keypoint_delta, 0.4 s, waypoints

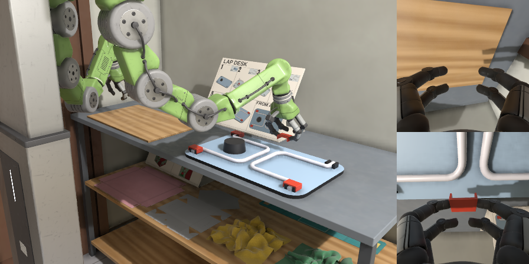R 313 453 1283, 25 94 24, -70 0 71, 38, tips 18 -25 131, 18 28 131, -18 17 127, -18 -17 127. L -345 410 1712, 8 94 33, -71 -18 68, 52, tips 19 34 133, 18 -34 133, -18 -34 133, -18 34 133. Base. Camera 518, 0 32 95, 100 0 0

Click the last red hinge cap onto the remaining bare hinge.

R503501497488501512510501490t500507497i500489496m500499500r500501500 L502499498497498503503500497t500501500i500500500m500500500r500500500 B500427500
